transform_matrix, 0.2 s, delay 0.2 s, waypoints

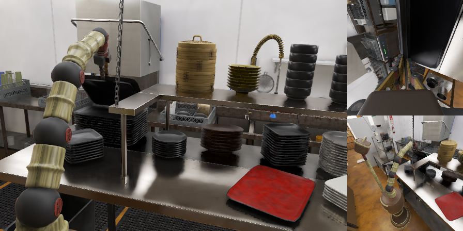R 877 64 388, 61 15 -78, -80 15 -59, 8. Camera -683 -453 643, 96 7 -28, 9 -100 4
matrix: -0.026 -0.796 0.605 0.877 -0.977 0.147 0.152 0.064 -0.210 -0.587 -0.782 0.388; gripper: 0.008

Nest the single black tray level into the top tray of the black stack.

matrix: -0.010 -0.749 0.663 0.878 -0.979 0.143 0.147 0.064 -0.204 -0.647 -0.734 0.374; gripper: 0.000
